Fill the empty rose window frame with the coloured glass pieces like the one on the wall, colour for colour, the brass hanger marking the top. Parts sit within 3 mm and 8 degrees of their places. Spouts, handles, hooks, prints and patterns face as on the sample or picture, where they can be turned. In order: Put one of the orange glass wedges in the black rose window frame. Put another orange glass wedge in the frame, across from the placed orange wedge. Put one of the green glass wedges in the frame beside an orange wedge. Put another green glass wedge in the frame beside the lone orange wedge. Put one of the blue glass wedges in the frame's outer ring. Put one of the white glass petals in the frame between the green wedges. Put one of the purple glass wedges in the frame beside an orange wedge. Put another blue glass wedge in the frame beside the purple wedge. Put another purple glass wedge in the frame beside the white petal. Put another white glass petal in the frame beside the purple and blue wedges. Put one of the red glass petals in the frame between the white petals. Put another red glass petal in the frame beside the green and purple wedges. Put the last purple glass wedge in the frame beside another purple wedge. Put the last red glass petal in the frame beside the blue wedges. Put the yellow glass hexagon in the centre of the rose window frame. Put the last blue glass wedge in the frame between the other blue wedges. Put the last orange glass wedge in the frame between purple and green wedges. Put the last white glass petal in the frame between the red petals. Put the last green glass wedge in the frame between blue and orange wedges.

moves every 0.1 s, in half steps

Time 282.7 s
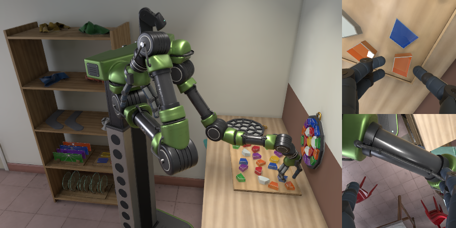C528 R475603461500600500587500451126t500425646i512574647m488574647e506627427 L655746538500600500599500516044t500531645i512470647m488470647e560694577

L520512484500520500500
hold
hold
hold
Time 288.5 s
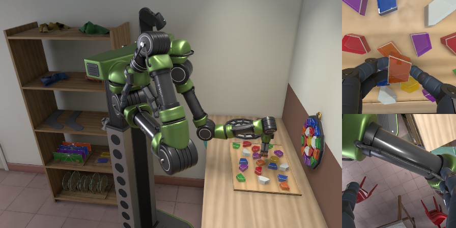C528 R475603462500600500587500451126t500425646i512574647m488574647e506627427 L635742593500600499526501597030t500524645i512477646m488477647e548704594

L496498636500478500500
L496498636502476500500
L496500636502476500500
L496502636502478500500
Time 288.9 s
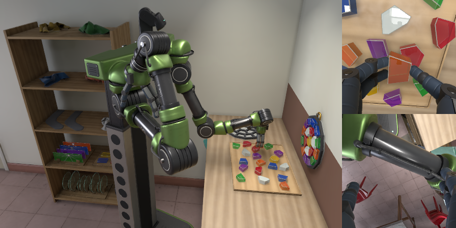C528 R475603462500600500587500451126t500425646i512574647m488574647e506627427 L635742618500600499512501599030t500524645i512477646m488477647e548704602

L498502636502478500500
L498502636502480500500
L496504636500480500500
L494508634500482500500
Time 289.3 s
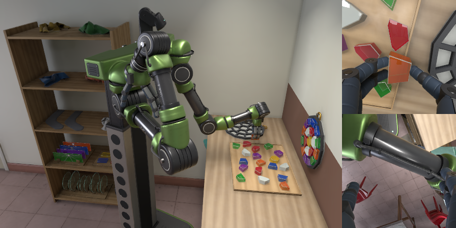C528 R475602462500600500587500451126t500425646i512574647m488574647e506627427 L634743642499600499499501600030t500524645i512477646m488477647e551703609

L496512630502484498500
L496514624502488498500
L495518604502490498500
L497518580502492500500
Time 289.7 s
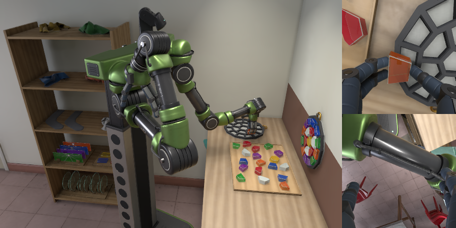C528 R475602462500600500587500451126t500425646i512574647m488574647e506627427 L634747663500600499491501600030t500524645i512477646m488477647e554701618

L497514546
hold
hold
hold
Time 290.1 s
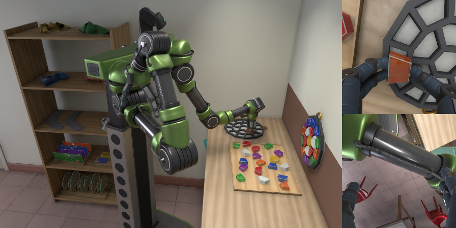C528 R475602462500600500587500451126t500425646i512574647m488574647e506627427 L634748667500600500490500599030t500524645i512477646m488477647e555700620

hold
hold
L498498498
hold
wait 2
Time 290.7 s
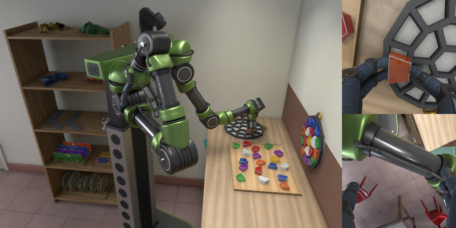C528 R475602462500600500587500451126t500425646i512574647m488574647e506627427 L634748667500600500490500599030t500524645i512477646m488477647e555700620

L498510498
L498524498500498500500
L496534498
L496534500t500493498i500506498m500506498
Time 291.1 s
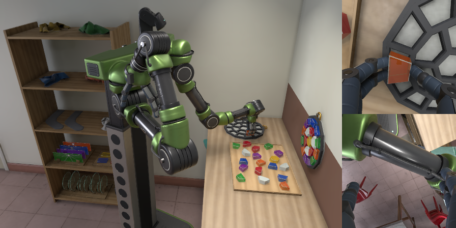C528 R475602462500600500587500451126t500425646i512574647m488574647e506627427 L634752667499600500489500599030t500524645i512477646m488477647e555700620

L498524500t500498500i500502500m500502500
L498516500t500501500i500499500m500499500
Lt500502500i500498500m500498500
Lt500503500i500497500m500497500
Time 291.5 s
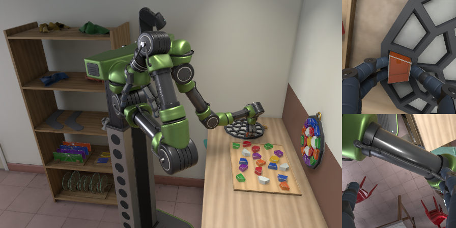C528 R475602462500600500587500451126t500425646i512574647m488574647e506627427 L634755667500600500489500599034t500526645i512475647m488475647e555700619

Lt500503500i500496500m500496500
Li500496500m500496500
hold
L498496500t500501500
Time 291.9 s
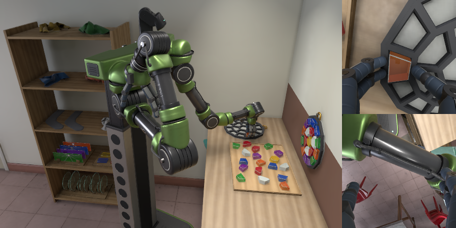C528 R475602462500600500587500451126t500425646i512574647m488574647e506627427 L634755667500600500489500599040t500529645i512472647m488471647e555700619

L498476500
L498454496500502500500t500502500i500498500m500498500
L502450474500510500500t500502500
L503460446500518500500
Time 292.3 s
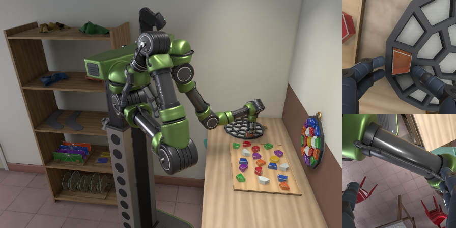C528 R475602462500600500587500451126t500425646i512574647m488574647e506627427 L634749664500600500493500600044t500531645i512470647m488470647e554700619

L507472412500528500500
L511478392500536500500
L512484376500542500500
L514488370498544500500
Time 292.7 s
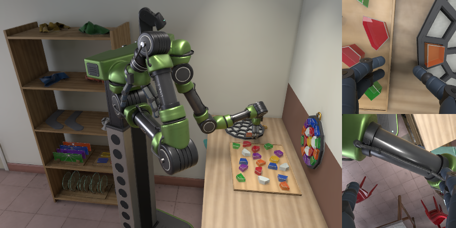C528 R475603462500600500587500451126t500425646i512574647m488574647e506627427 L636745645500600501515499599044t500531645i512470647m488470647e551703612

L514492368498546500500
L514494368498546500500
L512498368498546500500
L512498366498546500500
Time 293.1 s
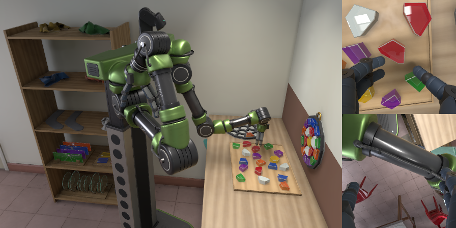C528 R475603462500600500587500451126t500425646i512574647m488574647e506627427 L639745621500600501542500591044t500531645i512470647m488470647e547705605

L514498366498548500500
L514498366498548500500
L514500368498546500500
L514500368498546500500
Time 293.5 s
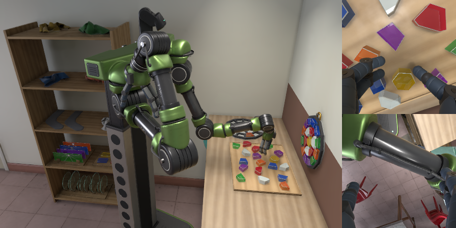C528 R475603462500600500587500451126t500425646i512574647m488574647e506627427 L642745596499600501567500575044t500531645i512470647m488470647e547705598

L512502368498546500500
L514502368498546498500
L514502368498546498500
L514502368498548498500
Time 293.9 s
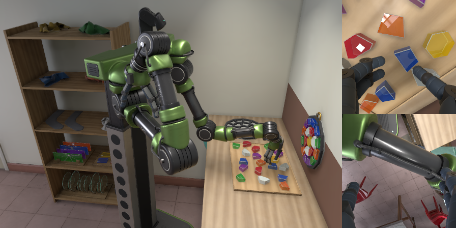C528 R475603462500600500587500451126t500425646i512574647m488574647e506627427 L645745572500600501585500552044t500531645i512470647m488470647e549703592

L512504368498548500500
L514504368498546500500
L512506374498544500500
L512508382498542498500
